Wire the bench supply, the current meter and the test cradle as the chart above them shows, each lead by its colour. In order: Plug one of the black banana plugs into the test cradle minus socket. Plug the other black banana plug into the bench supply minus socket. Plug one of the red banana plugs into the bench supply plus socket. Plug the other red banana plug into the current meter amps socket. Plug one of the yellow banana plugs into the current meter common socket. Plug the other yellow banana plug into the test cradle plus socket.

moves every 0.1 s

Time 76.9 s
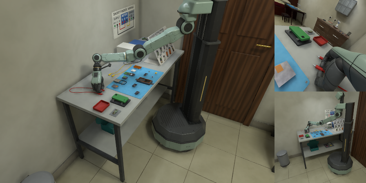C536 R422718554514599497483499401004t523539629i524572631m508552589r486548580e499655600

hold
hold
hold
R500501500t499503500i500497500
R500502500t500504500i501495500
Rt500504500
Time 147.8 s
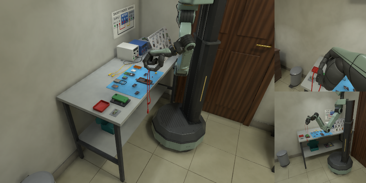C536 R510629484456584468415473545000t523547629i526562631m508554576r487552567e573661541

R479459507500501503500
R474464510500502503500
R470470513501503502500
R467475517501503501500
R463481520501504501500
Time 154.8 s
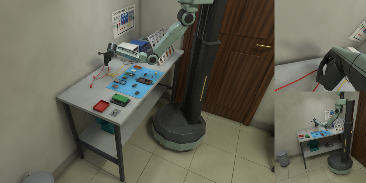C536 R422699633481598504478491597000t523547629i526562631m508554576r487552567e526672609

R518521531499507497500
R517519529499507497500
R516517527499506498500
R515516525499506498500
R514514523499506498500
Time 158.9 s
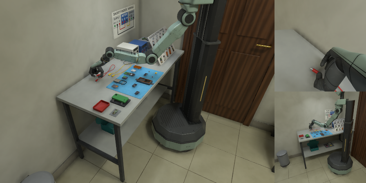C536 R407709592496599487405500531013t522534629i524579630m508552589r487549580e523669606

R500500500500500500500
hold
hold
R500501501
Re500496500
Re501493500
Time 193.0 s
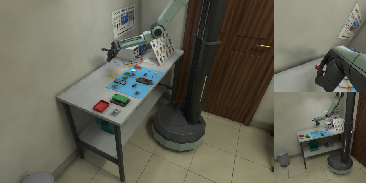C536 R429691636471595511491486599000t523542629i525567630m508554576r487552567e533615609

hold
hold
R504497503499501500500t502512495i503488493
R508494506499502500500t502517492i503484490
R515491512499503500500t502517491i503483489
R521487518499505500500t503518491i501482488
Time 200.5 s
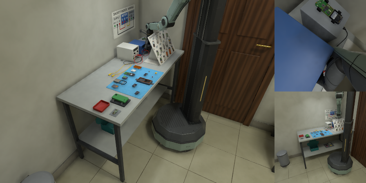C536 R519708727468576444544564563000t522544628i525567631m508554576r487552567e563613666

hold
R499499499t503517490i504482488
Rt501506497i501493497
Rt501500500i501500500
Rt500499500
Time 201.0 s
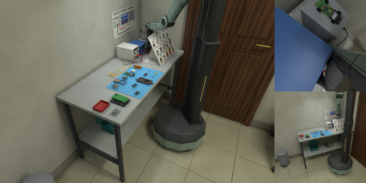C536 R519708727468576444544564563000t522543628i525569632m508554576r487552567e563613666

Rt500499500i500500499
R501500499t500499500i500500499
R501498500t500497500i499502499
R502496501t500492501i499507499m500499504r500499504
R503493503t500490500i498511498m500499507r500498506
R505490505t501494500i499508499m500501508r500499506
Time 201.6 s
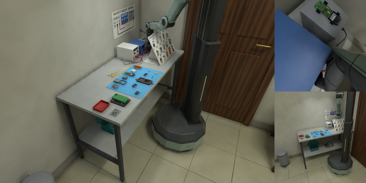C536 R520706728469576444544564563010t522536629i524576630m508553579r487550571e564614666

R507483503t500499500i499503500m499500507r500499507
R507476499500499500500t500501500m499500506r500499506
R504472490502497499500m500499505r500499505
R500471482503496499500i500499500m500500502
R493472475504494498500m500500502
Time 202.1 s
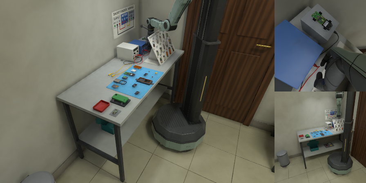C536 R523693725471579445543562566013t522534629i523579631m508552589r487549579e567619657

R487474469506491498500m500500501
R481477463508489497500
R473479456511486497500
R467481451513484498500
R466484449514483499500
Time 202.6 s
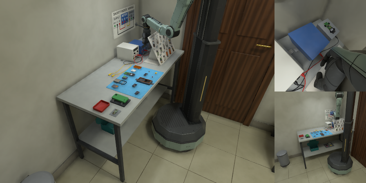C536 R511681704487590458528544585012t522534629i523579630m508552589r487549579e570627636

R467487450515484501500
R468492453516485503500
R469497455516485504500
R469501455517485507500
R469504456518485509500
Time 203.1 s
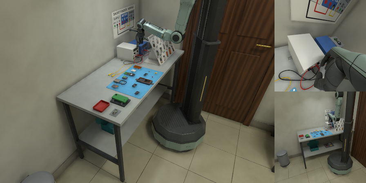C536 R494678680491598486500514599012t522534629i523579630m508552589r487549579e579631619

R468507455518484510500
R467509454516483510500
R466512454511482508500
R465514454507482505500
R465516454502482500500
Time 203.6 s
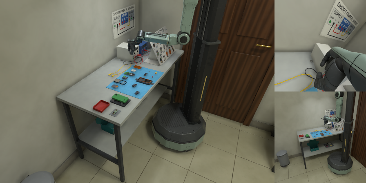C536 R476683656478597507468486594012t522534629i523579630m508552589r487549579e587631614

R464518455499482495500
R463518455498482492500
R463518455498482491500
R463519455499482490500
R464519455499482490500
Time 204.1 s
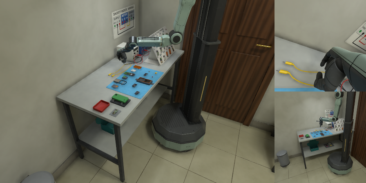C536 R456693631492600501438494578012t522534629i523579630m508552589r487549579e569629613

R467521459500483492500
R471523464501485494500
R478523472501489496500
R484521481500492498500
R491517490500494500500
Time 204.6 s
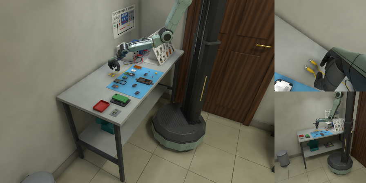C536 R443705614503600502420501561012t522534629i523579630m508552589r487549579e550623609

R495511495
R498505498
hold
hold
R500503500501500501500t500502500i500497500
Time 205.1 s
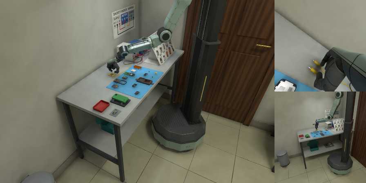C536 R441708612502600502419500558012t522534629i523579630m508552589r487549579e548623608

R499507499502499503500t500504500i500495500
R499511498503499505500
R499513498504500507500t500503500i500497500
R500513499504500506500
R501511498502500503500t500497500
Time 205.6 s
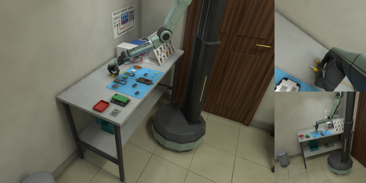C536 R441714612493599509419490558005t522539629i524574631m508552589r487549579e548622607

R503508497t501502498i501495498m500500499r500500499
R505505496t500499500i500499500m500500501r500500501
R506503496498500497500m500500501
R506502497496500495500t501504498i501496498m500500498r500500499
R504502498496500494500t500501500i500501500m500501500r500499500
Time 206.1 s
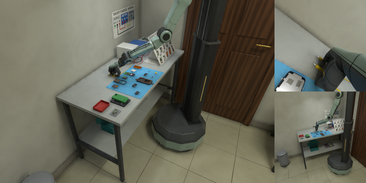C536 R443717610496600506419493558004t522539628i524572630m508552589r487549580e548622607

R501503499496500494500t500501501m500500501
R499501500497500496500i499504502m500500501r500500501
hold
hold
hold
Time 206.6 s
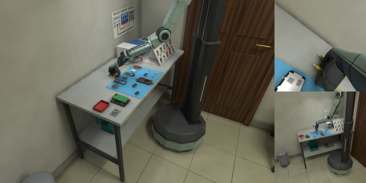C536 R444717609502600502419500558004t522540629i524573630m508553590r487548580e546622607

R500501500t500503500i500499501
R500502500t500506500i501495500
hold
Rt500504500i501495500
Rt500502498i500497499m500500499r500500499
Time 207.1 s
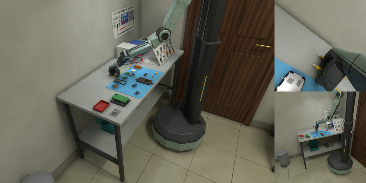C536 R444717610502600502419500558000t522543630i525570631m508552589r487548580e546621607

Rt501506495i501494496m500500496r500500496
Rt501510493i501491494
Rt501510495m500500496r500500496
Rm500500496r500500497
Ri502491496m500500496r500500497
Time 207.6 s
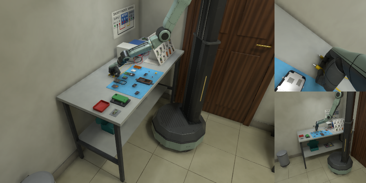C536 R444718609502600502419500558000t522544627i524569629m508553585r487549575e546622607

Rm500500496r500500497
R500498500m500500496r500501497
R500495500
R499490500t502509496m500500497r500501497
R500487500
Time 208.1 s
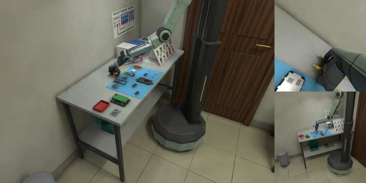C536 R444716609502600502418500558000t522545628i525569630m508553578r487550571e547622607

R500486500m500501498r500501497
R500488500
R500492500
Rm500501499r499501499
hold
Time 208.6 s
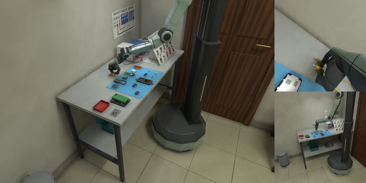C536 R444711609502600502418500558000t522545628i525569630m508554576r486551567e550623608

hold
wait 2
R498495500500501501500t503514493i502486492r500500501
R495489501499503503500t503516492i503484491
R492480502498505506500t503517491
R489472503497508508500i504483490
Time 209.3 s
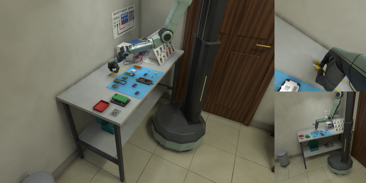C536 R441705610497600500421497561000t523545628i524569630m508554576r486551568e551624608

R486462503497510510500
R483455504497512512500r500500499
R484452507498513512500
R487452511498513511500
R493455518498513509500
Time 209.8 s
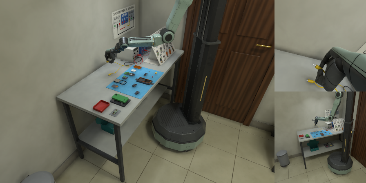C536 R433681613475597498439486578000t523545628i524569630m508554576r486551567e553625608

R499458526499513506500
R506462533499514503500
R512466538499514501500
R518472541499514500500
R523478542499515500500
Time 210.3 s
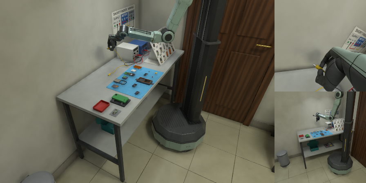C536 R435662630469595502460485590000t523545628i524569630m508554576r486551567e554625611

R527485543499515500500
R531490544499514499500
R535495544499514499500
R536498544500515500500
R537499544499515499500
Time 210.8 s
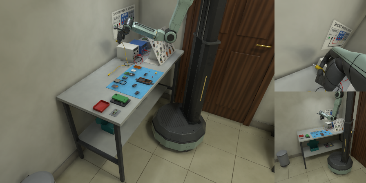C536 R454655656470595509489488599000t523545628i524569630m508554576r486551567e562628616

R537499544498514498500
R537502544496514498500
R538504543493514497500
R539507543489513495500
R539509543486512495500
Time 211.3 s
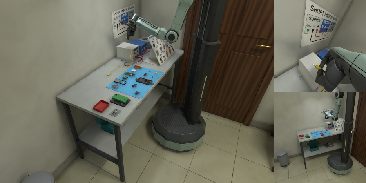C536 R475656680476597503515500599000t523545628i524569630m508554576r486551567e566628621

R539510542484512495500
R540510542482511496500
R540512542482510497500
R540513542483510497500
R539515542484509498500
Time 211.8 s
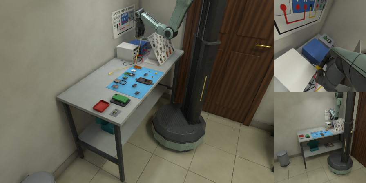C536 R495662700479595477534528590000t523545628i524569630m508554576r486551567e564626635

R537517542486508499500
R536520541487507499500
R536522540488506498500
R535526537490505499500
R533529532492504500500
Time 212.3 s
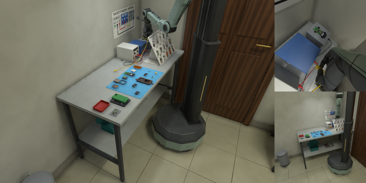C536 R518674724476585453546552572000t523545628i524569630m508554576r486551567e565620653

R530533525495503500500
R525535519497503499500
R518536511499502499500t503516492i504483489
R512534506
R506528502501500500500
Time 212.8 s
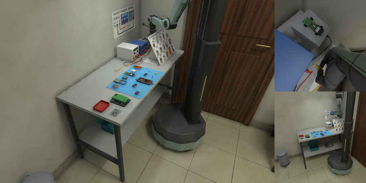C536 R530693733474581448549558565000t523545628i524569630m508554576r486551567e568617662

R502521501
R500513500
R499507500
R499503500
R499501500
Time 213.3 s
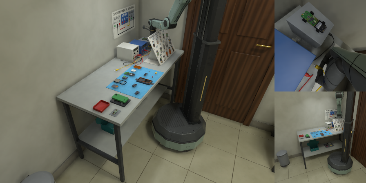C536 R531700734474581448549558566000t523545628i524569630m508554576r486551567e567616664

hold
hold
R500503500
R499507501500499501500
R498510501500499503500
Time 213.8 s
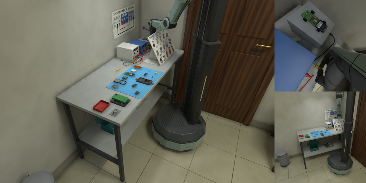C536 R531701733474581448548558566000t523545628i524569630m508554576r486551567e567615664

R497513502500499504500
R497514502500499503500
R498512502500499503500
R498508501
R498504501501500501500
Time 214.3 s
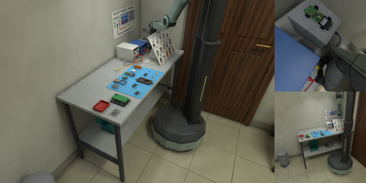C536 R529708734470579447543561566000t523545628i524569630m508554576r486551567e567613668

R497501502
R496500502
R496499502
R496499502
hold
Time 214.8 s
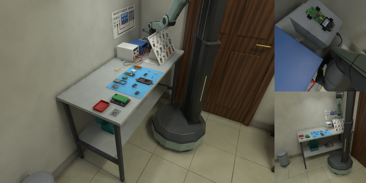C536 R527708736470580448543561567000t523545628i524569630m508554576r486551567e566612669

hold
hold
hold
R498500501t503520490i505479485
R496500502i505478484
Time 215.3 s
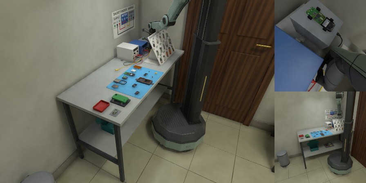C536 R527708736470580448543561567000t523545628i524569630m508554576r486551567e565612670

R495499503t503521489
R495499503i505477484
R494499503
R493499504
R492499504
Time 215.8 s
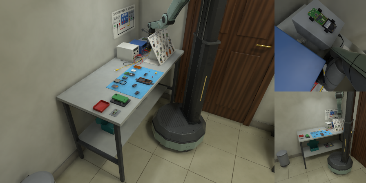C536 R525708737470579447543561567000t522546628i525569630m508554576r486551567e564609672

R493499503
R494498503
hold
hold
R497499502
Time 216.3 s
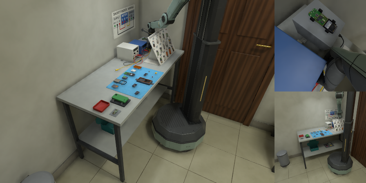C536 R525709737469579447543561567000t521546628i525569630m508554576r486551567e563609673

R499499501
R500499500
R501499499
R501499499
hold
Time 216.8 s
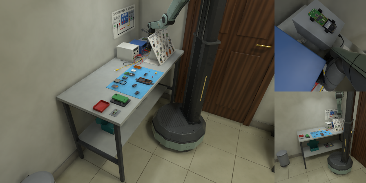C536 R525708737469580448543561567000t522546628i525569630m508554576r486551567e564610671

hold
R501500499
R500500499t502511495i502487492
R499500500t499500500i500499500
Rt500499500i501500500
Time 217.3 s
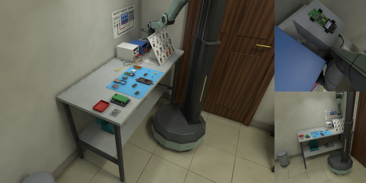C536 R525708737470580448543561567000t522544628i524570631m508554576r486551567e564610672

Ri500501500
R500500499t500500499
Rt500499499i500501499
R501499500t500495500i500504499m500500501r500500501
R502498501t500490500i499509499m500499506r500498506
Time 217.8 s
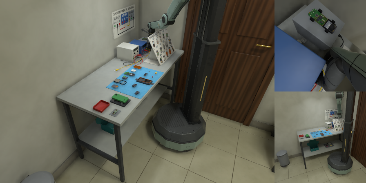C536 R525708737470580448543561567002t522542628i524572630m508554576r486551567e564610671

R503495503t500492501m500499507r501497508
R504491504i499504500m500500507r501497508
R505485503m500500507r500499506
R507479500i500499500m500499506r500500504
R506474495501498499500m500499505r500500503
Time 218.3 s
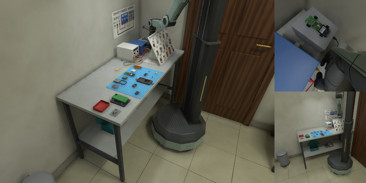C536 R528700738470580448543560568013t522534629i523579630m508553588r486548578e566612669

R502473487502497499500r500500502
R498474481502496499500
R492476474503494498500
R486479470505493498500
R481481464507491498500
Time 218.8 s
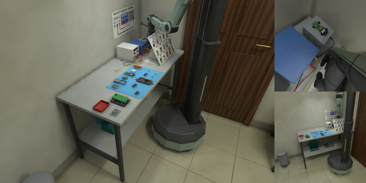C536 R524687725478585453538552577013t522534629i523579630m508553590r486548580e569622653

R474483456509488497500
R468485450511487497500
R466486448511486498500
R467488449511486499500
R468490451512487500500
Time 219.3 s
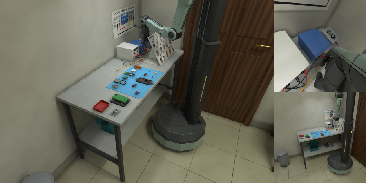C536 R508679699492595470518531593013t522534629i523579630m508553590r486548580e572628630

R467493452513487502500
R466497454514487504500
R466500455515487506500
R464504456515487509500
R463507456515487510500
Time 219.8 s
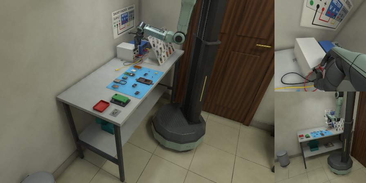C536 R489679675487599497493502600013t522534629i523579630m508553590r486548580e582631617

R462511457513486509500
R461515457510485507500
R460519460506485502500
R459523462502485497500
R458527464498486491500
